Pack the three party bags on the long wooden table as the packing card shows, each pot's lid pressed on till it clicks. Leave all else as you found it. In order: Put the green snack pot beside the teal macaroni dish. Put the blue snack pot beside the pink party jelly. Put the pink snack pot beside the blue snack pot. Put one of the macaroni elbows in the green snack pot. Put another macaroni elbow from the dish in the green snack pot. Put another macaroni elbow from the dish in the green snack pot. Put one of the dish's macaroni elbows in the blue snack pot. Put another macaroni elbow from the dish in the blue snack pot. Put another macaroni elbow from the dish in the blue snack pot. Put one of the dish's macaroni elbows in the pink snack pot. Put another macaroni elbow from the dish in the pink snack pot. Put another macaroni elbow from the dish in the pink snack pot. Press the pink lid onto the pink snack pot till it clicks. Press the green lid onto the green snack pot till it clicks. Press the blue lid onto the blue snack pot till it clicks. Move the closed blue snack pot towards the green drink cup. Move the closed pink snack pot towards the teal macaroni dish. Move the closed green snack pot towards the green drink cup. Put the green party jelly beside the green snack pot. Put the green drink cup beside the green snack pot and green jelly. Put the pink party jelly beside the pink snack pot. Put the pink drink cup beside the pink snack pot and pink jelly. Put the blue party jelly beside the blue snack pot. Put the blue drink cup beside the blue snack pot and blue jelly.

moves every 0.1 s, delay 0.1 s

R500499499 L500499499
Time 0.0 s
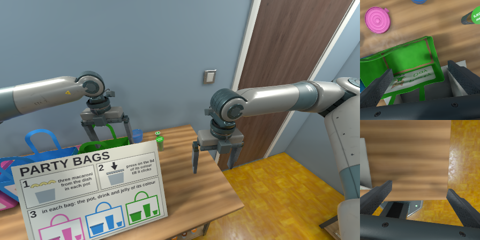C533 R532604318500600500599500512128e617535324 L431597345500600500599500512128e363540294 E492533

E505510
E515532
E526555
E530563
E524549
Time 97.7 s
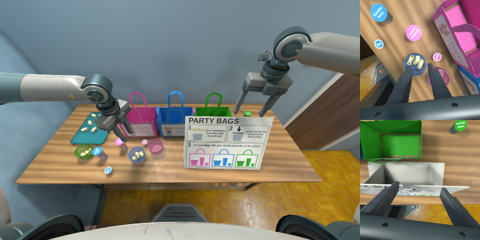C549 R576596338500600500599500484096e647535291 L437617330500600500536499593036e358539300 E500549

L478439522500489500500
L476444525500488501500e495477488
L469464531500485501500e496487491
L463487538500482501500e496497494
L459512541500480500500
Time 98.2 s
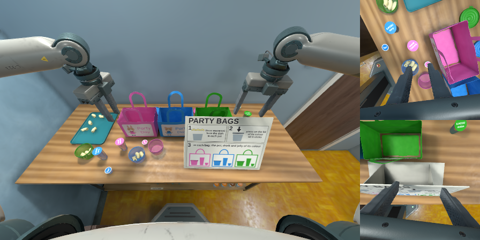C549 R576596338500600501599500484096e647535291 L428598340500600500520500598036e356532295 E500549

L459527542500480500500
L460536541501480501500
L460539540501480501500
L461539540501480501500
L461539540501480501500
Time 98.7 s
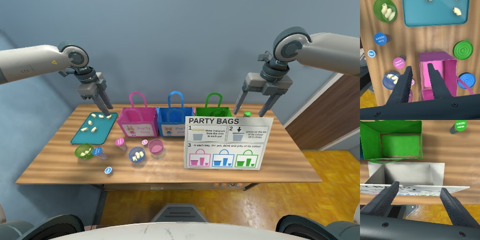C549 R576596338500600500599500484096e647535291 L411610358501600499491501600036e354537294 E500549

L461540540501480501500e508517514
L461540540501480501500e510517516
L461540541502481501500e512517518
L461540540502481501500e515517521
L461540540502481501500e518520524
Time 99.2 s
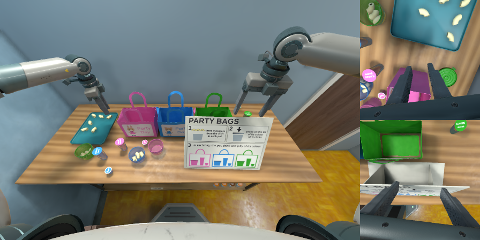C549 R576596338500600501599500484096e647535291 L395627375501600499463501593036e357545299 E500549

L461540540501480501500
L462539541501480501500
L463538539501481501500
L469533533502484501500
L476525525502488501500
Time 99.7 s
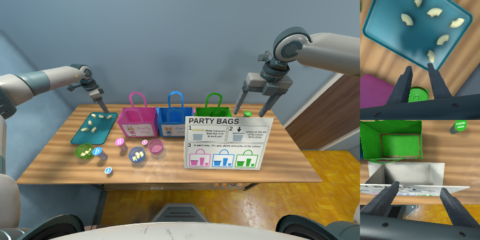C549 R576596338500600501599500484096e647535291 L379643393501600499438502579036e366554309 E500549

L486515514
L494507506501497501500
hold
hold
hold
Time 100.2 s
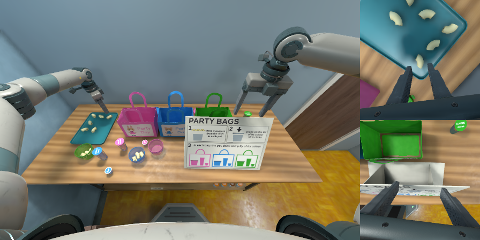C549 R576596338500600501599500484096e647535291 L375648398501600500432501573036e373559315 E500549

hold
L500499499
L499500498500498500500
L499503497500495500500
L498511496500492501500
L498521496500490501500
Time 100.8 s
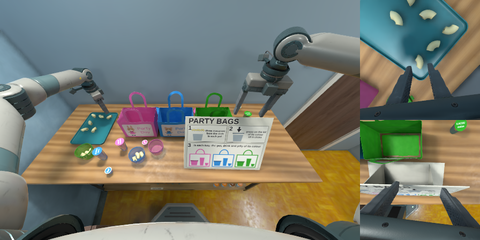C549 R576596338500600500599500484096e647535291 L374649398500600500430500571036e372559315 E500549

L498528496500491501500
L499529497
L500526498
L501521498
L501516499
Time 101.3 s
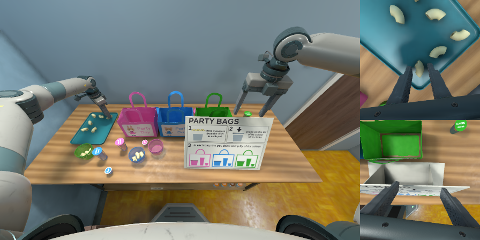C549 R576596338500600500599500484096e647535291 L373660397499600500423500564036e374565315 E500549

L501508499501500500500
hold
L500500498
L500499498500500500481
hold
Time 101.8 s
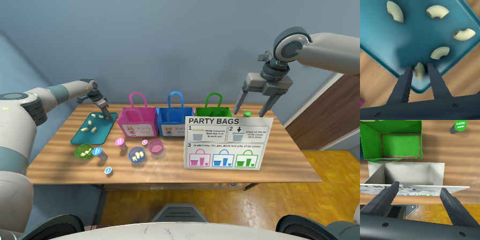C549 R576596338500600500599500484096e647535291 L374664397499600500423499564036e375568316 E500549

hold
hold
L500492499
L500481499500500500496
L502465498
L505450495
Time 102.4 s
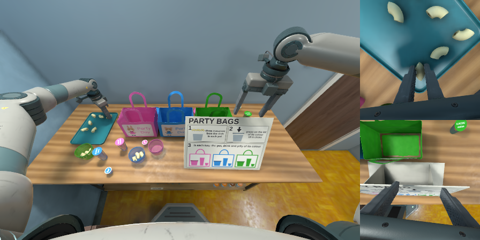C549 R576596338500600500599500484096e647535291 L374662397499600500423500564020e375567315 E500549

L514442490500502500500
L524442482500504500500e481463486
L535447475500506500500
L541451471499506499500
L543453469499507499500
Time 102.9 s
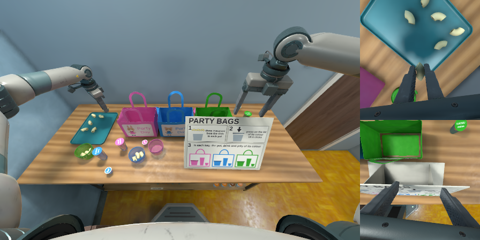C549 R576596338500600500599500484096e647535291 L380640393499600501426498567020e366553309 E500549

L544454469499507499500
L544454469499507499500
L544453469499507499500
L544453469499507499500
L544453469499507500500
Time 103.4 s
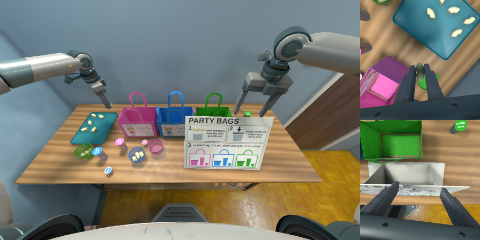C549 R576596338500600500599500484096e647535291 L398621380499600501433499574020e361542303 E500549

L544454469499507500500e505477501
L545454470499507500500e508475503
L546455469499507499500e509476504
L546457468499507500500e511477506
L549465466499508500500e513480508
